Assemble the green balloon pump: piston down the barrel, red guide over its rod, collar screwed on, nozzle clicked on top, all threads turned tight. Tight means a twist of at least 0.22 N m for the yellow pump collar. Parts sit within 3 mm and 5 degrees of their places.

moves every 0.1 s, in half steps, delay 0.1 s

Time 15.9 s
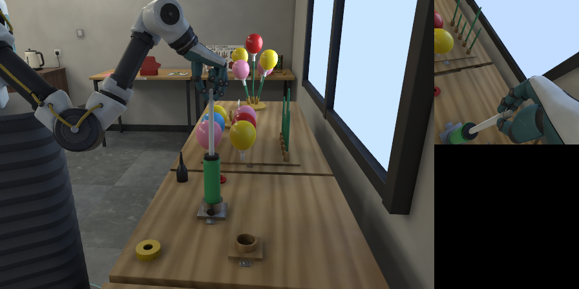C520 R498547458504600502591495542005t515536624i524556625m506557625r490543556l478542551e425558427

hold
Ri499496499
hold
hold
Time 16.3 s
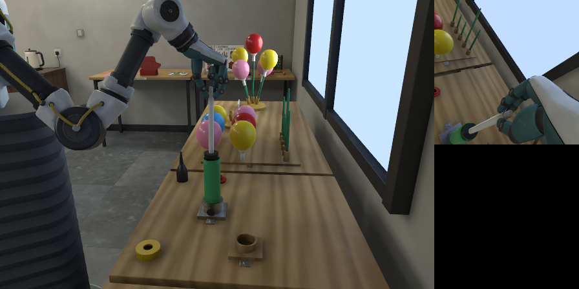C520 R498545458504600502591495542006t515536624i524556625m507557625r490543556l478542551e426557427

R498496501
R499498503
R499500503
R498504504
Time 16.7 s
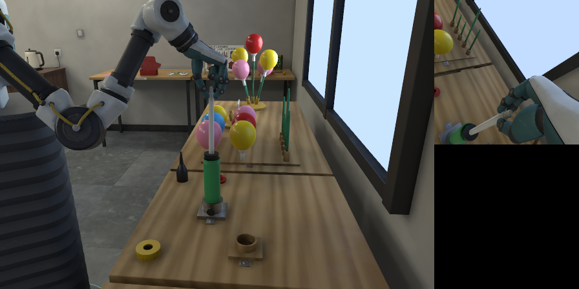C520 R498545459504600502591495542006t515536624i524556625m507557625r490543556l478542551e426557427

R497508502
R497508502
R498508501
R498508501
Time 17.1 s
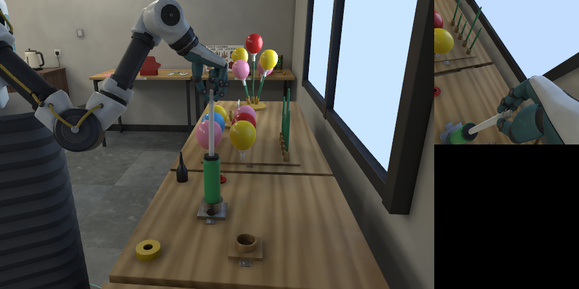C520 R498547459504600502591495542006t515536624i524556625m507557625r490543556l478542551e425558427

R497508502
R497508502
R497504502
hold
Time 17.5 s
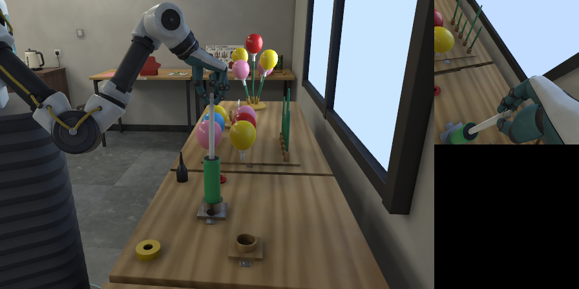C520 R498550459504600502591495542006t515536624i524556625m507557625r490543556l478542551e423559427

hold
R497516502
R496536500
R496562500
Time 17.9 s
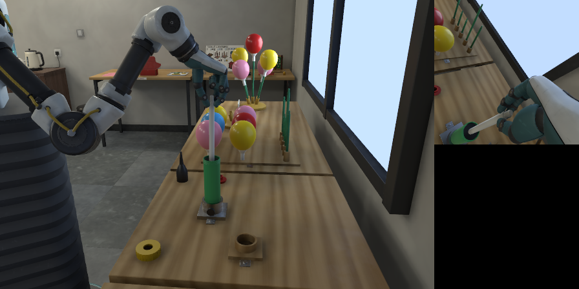C520 R498552459504600502591495542006t515536624i524556625m507557625r490543556l478542551e423560427

R496578500
R494590501
R494592501
R494592501
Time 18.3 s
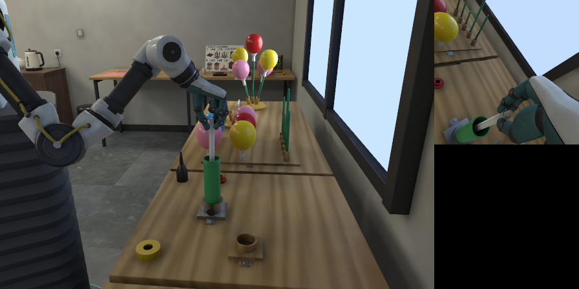C520 R498568459504600502591495542006t515536624i524556625m507557625r490543556l478542551e415566424

R496586500
R497570502
R497552502
R498528501
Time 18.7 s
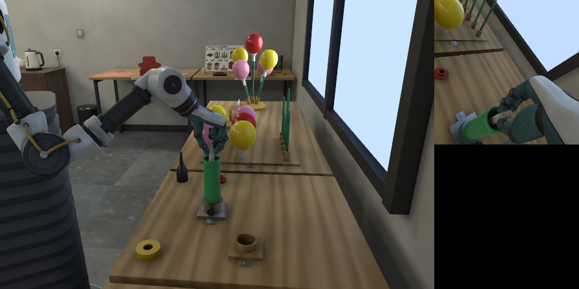C520 R497585459504600502591495542006t515536624i524556625m507557625r490543556l478542551e406571424

hold
Rt501511497i499495498m499494497
Rt501512496i499494497m499493497
Rt501514496i498493497
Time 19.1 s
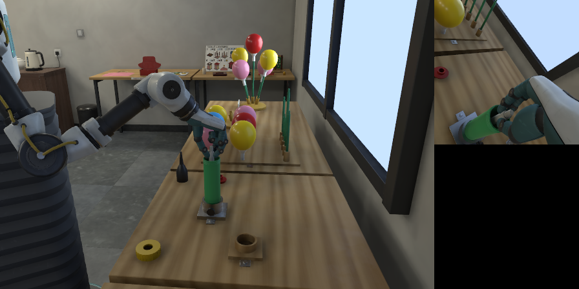C520 R497586459505600502591494542005t515536624i524556625m506556624r490543556l478542551e405571424

R498504501t501507498i499497499m500497499
R497498502t500499500i500500501m501500500
R497496502t500498500i500502500m501503500
R498496501t500496500i500504500m500504500
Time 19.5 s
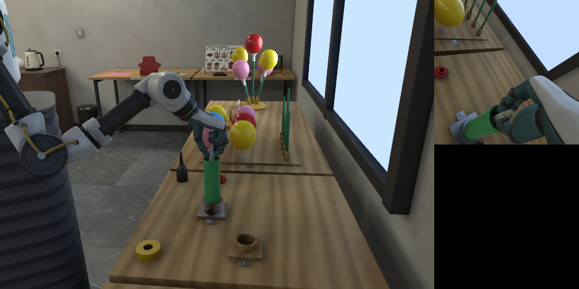C520 R497586459505600502591495542007t515535624i524557626m507557625r490543556l478542551e405571424

R498484501t500492500i500510499m500509500r500499502l500499501
R497464502t500492500i500511500m500510500r501497503l501498505
R499444510500498500500t500495500i500507500m500506500r500499505l500499503
R500434523500496500500i500502501m500502501r500499503l501499505
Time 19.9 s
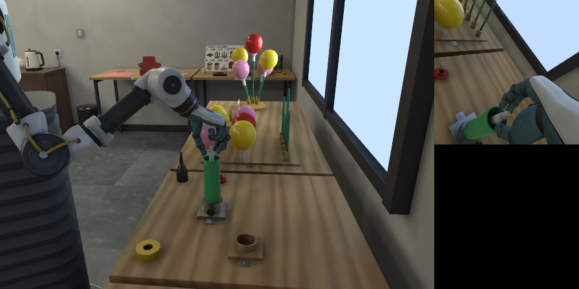C520 R497582459504600502591495542025t515527624i524567625m507567624r490541558l478540554e406571424

R504438549500494500500t500495501i500505501m500505501r500501505l501499504
R507454576499494503500i500505500r500499505
R510484597499492503500t500495500r500499505l500499502
R510514604498492501500t500498500r500500502l500500501
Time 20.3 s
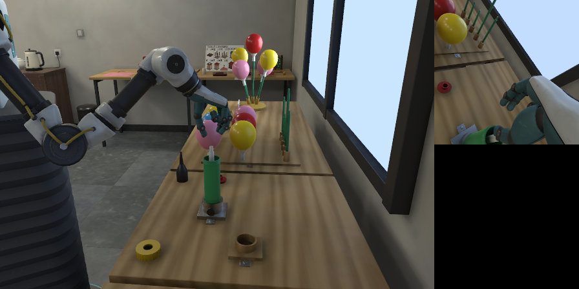C520 R499572469503600502589496546034t515523625i524572626m507572625r490541564l479539558e412569435

R510544600498492501500r500500501l500500501
R507562592498490501500
R506576583498490501500
R506582574498490501500
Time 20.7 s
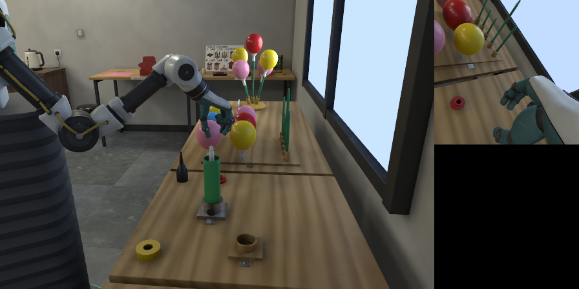C520 R501582489502600501586498551036t515521625i524573625m507572625r490540566l478539559e411567455

R505588570498492501500
R505592565500492500500
R504592561500492500500
R504590552500494500500
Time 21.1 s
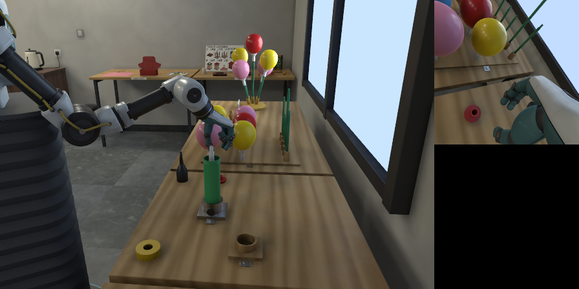C520 R502600502500600500582500557036t515521625i524573625m507572625r490540566l478539559e409566464

R503580543500496500500
R501562528
R499534514502498499500
R499516506
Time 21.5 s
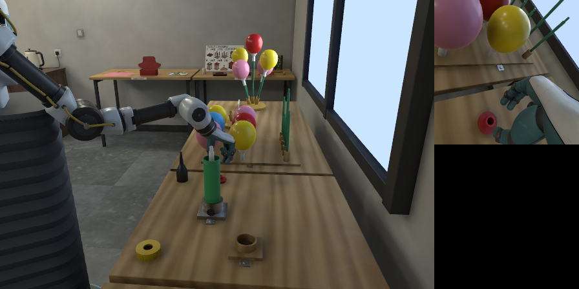C520 R503615510500600500581500559036t515521625i524573625m507572625r490540566l478539559e410563468

R498502501
hold
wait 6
R498510497t500503500i500499500m500498500
R498522497t501508499i499497500m499496499r500500499l500500499
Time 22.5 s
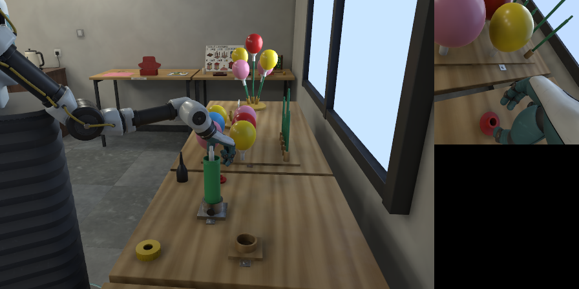C520 R503616510500600500581500559036t515521625i524573625m507572625r490540566l478539559e410563468

R498536497t500503500i500499500m500499500r500500501l501500500
R499538498t500507499i500497500m500497499r500500499l501500499
R498536497t499508500i500490500m500490500r500500501l500500501
R497524499t500509500i500488500m500489500
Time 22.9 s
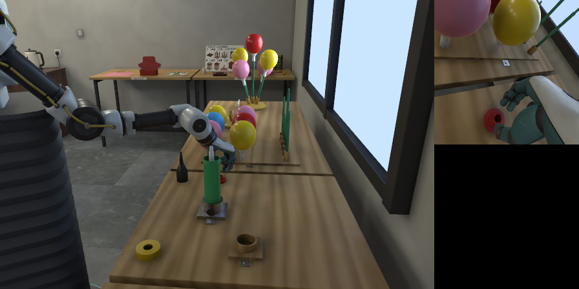C520 R503623509499600500580500559029t515527624i524571625m506570625r490540566l479539559e411563468

R498510501t500502500i500493500m500496500
R497502502i500499500
Rt501506498i499498499m500499499r500500499l501500499
Rt502512496i499495498m500495498r500500497l501500497
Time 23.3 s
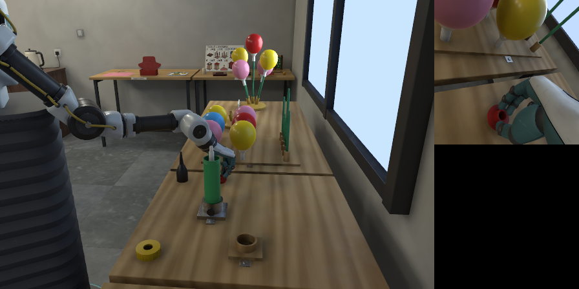C520 R504627509500600500581500559017t514531624i524563626m506562625r490540566l478539560e412563468

Rt502514496i499493498m499494498
Rr500500497l501500497
Ri499492498r500500497l501500497
Rr500500497
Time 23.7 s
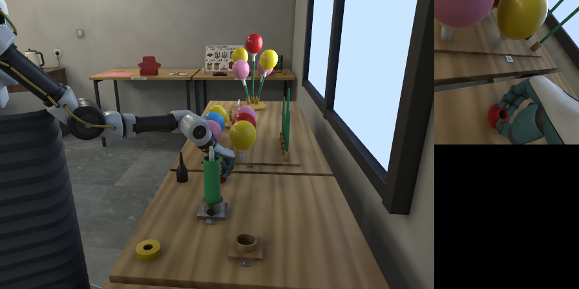C520 R503627509500600501581500559013t515534624i524564626m506560624r490540563l479539556e411563468

Ri498491497r500500497l500500498
Rr500500497l500500498
hold
R497486499r500501497l500501498
R497470495
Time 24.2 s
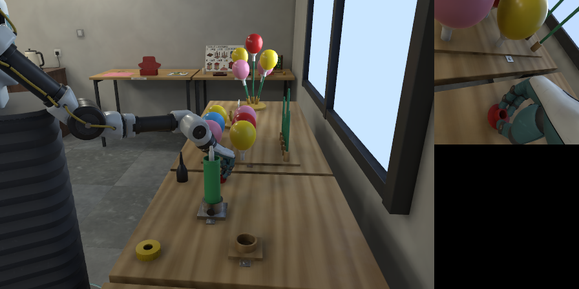C520 R503627509500600501581500559013t515533624i524563625m505560624r490540559l479539553e411563468

R498446485
R495424473
R493406462r499501499l500501499
R493398458
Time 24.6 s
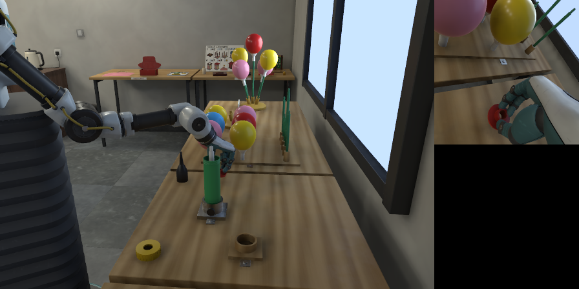C520 R503618506500600500581500559013t515533624i524563625m505560624r491541557l479540552e409565466

R492396453
R493398450498500501500m501497499r500502499l500501500
R492400449
R493402443
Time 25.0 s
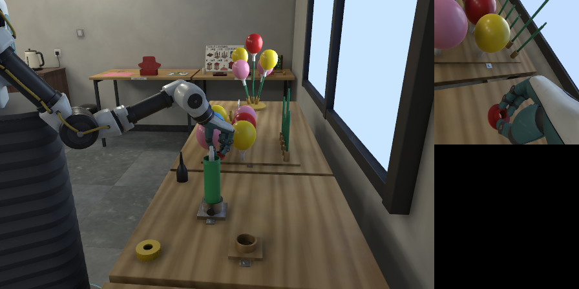C520 R502598497500600500581499559013t515533624i524563625m506560624r490542556l478541551e409567461

R493404439
R491410433
R489420425
R488432416
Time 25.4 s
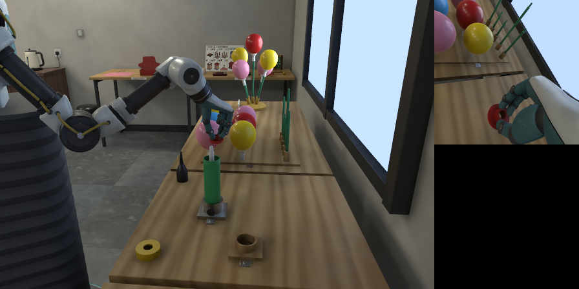C520 R501580485500600500581500559013t515533624i524563625m507560624r490543556l478542551e413567452

R486454408
R486478405
R488500418
R492512441
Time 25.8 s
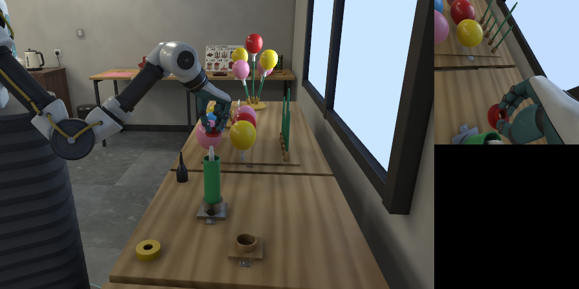C520 R499571467500600500581500559013t515533624i524563625m507560624r490543556l478542551e416566432

R493512466
hold
R497500499
hold
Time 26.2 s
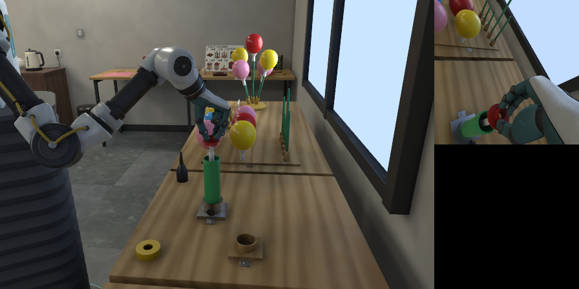C520 R498573458500600500581500559013t515533624i524563625m507560624r490543556l478542551e415565420

R498498501
hold
R498498501
R498502501
R498506501
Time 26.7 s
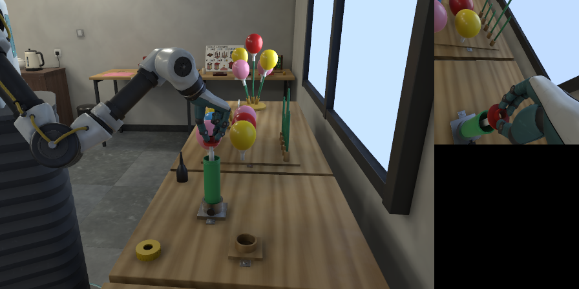C520 R498574458500600500581500559013t515533624i524563625m507560624r490543556l478542551e414565420

R498508501
R498508501
R497508502
R497508502
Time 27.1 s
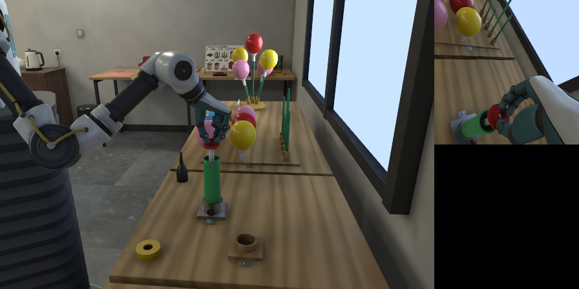C520 R498576458500600500581500559013t515533624i524563625m507560624r490543556l478542551e414565420

R497508502
R498508501
R498508501
R498510501
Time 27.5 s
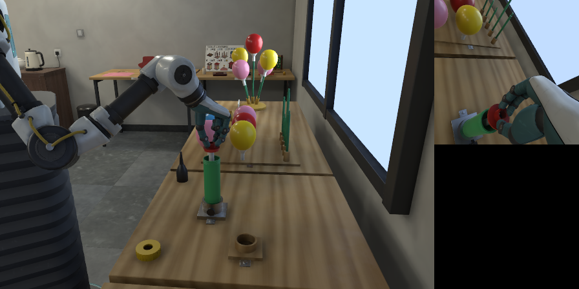C520 R498578458500600500581500559013t515533624i524563625m507560624r490543556l478542551e413566420

R497510502
R497508502
R498508501
R498508501
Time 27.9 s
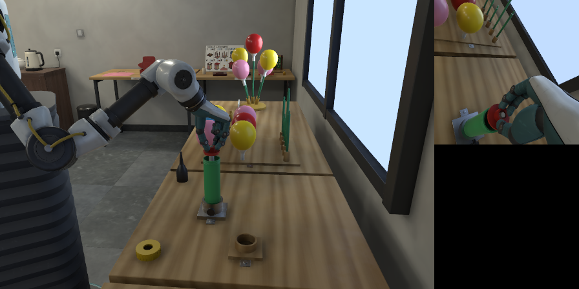C520 R498581458500600500581500559013t515533624i524563625m507560624r490543556l478542551e412567420

R498508501
R498508501
R498510501
R498510501
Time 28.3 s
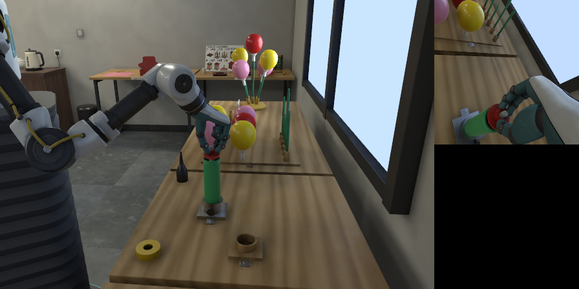C520 R498583458500600500581500559013t515533624i524563625m507560624r490543556l478542551e411567420

R496508500
R496508500
R498510501
R498510501
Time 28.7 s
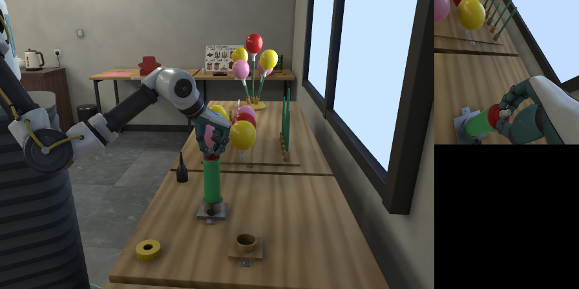C520 R498585458500600500581500559013t515533624i524563625m507560624r490543556l478542551e410568420

R498510501
R498498501500500500500
hold
hold
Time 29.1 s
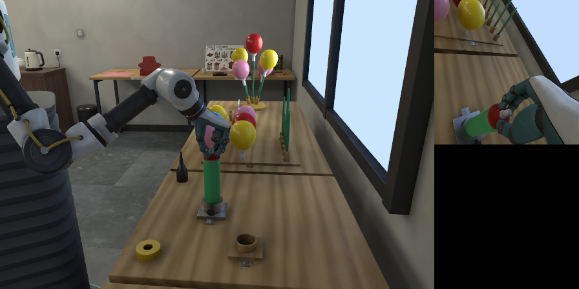C520 R498585458500600500580500559013t515533624i524563625m507560624r490543556l478542551e410568420

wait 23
Rt502509497i499493498
Rt501503499i500497499m500499499
Rt500499500i500501500m500501500
Rt500497500i500503500m500503500
R497498502t500495500i500505500m500505500
Rt500491500i500509500m500511500r500499502l500500502
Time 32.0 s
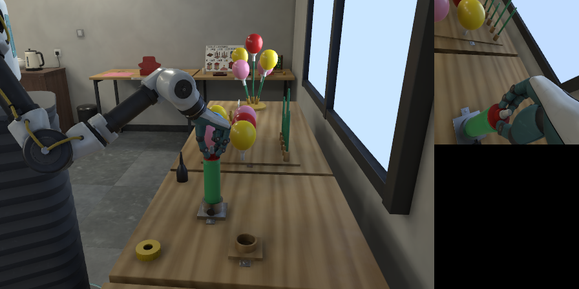C520 R498586458500600500581500559017t515531624i524565625m507561624r490543556l478542551e410568420

Rt500490501i499510500m500509501r500498506l501498505
Rt500494501i499509500r500498504l500499503
Ri500501500r500497504l501498505
Rt501500500i500497500r500498504
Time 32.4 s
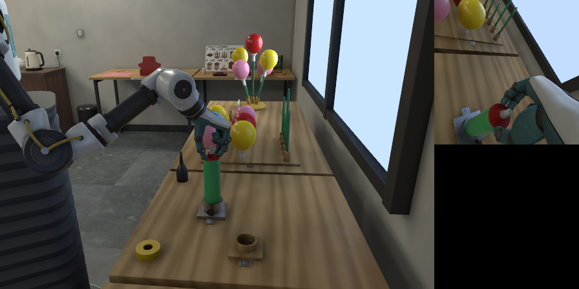C520 R498586458500600500581500559036t514522624i523575625m507571625r490541560l478540555e409568420

R498494501l501499504
R498480501500502500500l500500502
R497460499r500501502
R491442494500504500500l500500501
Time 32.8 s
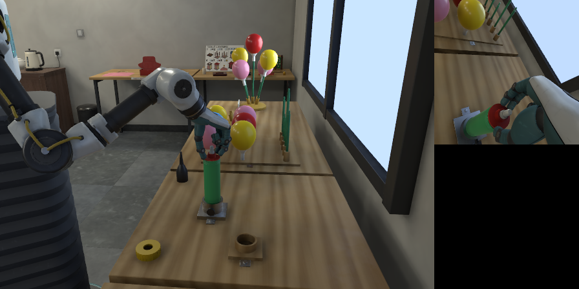C520 R498585458500600500581500559035t515522624i523572625m507571625r490539564l479539559e410568420

R482434483500506500500t500495500i500505500m500505500
R465442463500510500500t500483500i500517500m500517500
R452458445500512500500t500481500i500519500m500519500
R440492433500514500500
